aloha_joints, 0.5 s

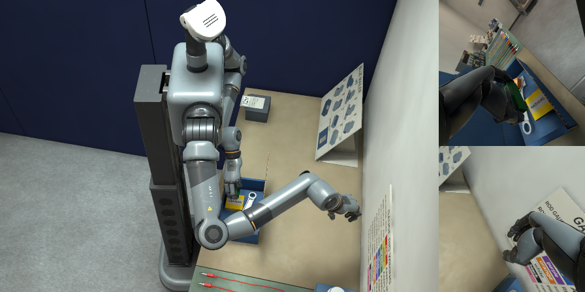R joints 2 57 -12 120 49 -62 11, 529 -298 1105, 0 0 -100, 93 38 0, 32, tips 17 23 123, 26 71 125, 6 71 125, -15 71 121. L joints 20 39 -101 121 -9 -44 11, 172 -71 930, 25 -4 -97, 14 99 0, 71, tips 16 -6 124, 28 -94 125, 6 -94 124, -13 -42 57. Torso joints 878. Base. Camera 177 -1084 2406, -4 64 -77, 100 3 -2
[0.350, 0.673, -1.770, 2.113, -0.159, -0.772, 0.184, 0.74, 0.016, -0.006, 0.124, 0.028, -0.094, 0.125, 0.006, -0.094, 0.124, -0.013, -0.042, 0.057, 0.030, 0.993, -0.215, 2.097, 0.860, -1.081, 0.199, 0.33, 0.017, 0.023, 0.123, 0.026, 0.071, 0.125, 0.006, 0.071, 0.125, -0.015, 0.071, 0.121, 0.878, 0.000, 0.000, 0.000]

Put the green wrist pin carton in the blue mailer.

[0.285, 0.611, -1.754, 1.885, -0.224, -0.615, 0.209, 0.59, 0.017, -0.020, 0.124, 0.028, -0.088, 0.126, 0.006, -0.085, 0.124, -0.013, -0.041, 0.057, 0.030, 0.993, -0.215, 2.096, 0.860, -1.080, 0.198, 0.33, 0.017, 0.022, 0.124, 0.026, 0.071, 0.125, 0.006, 0.071, 0.125, -0.015, 0.071, 0.121, 0.878, 0.000, 0.000, 0.000]
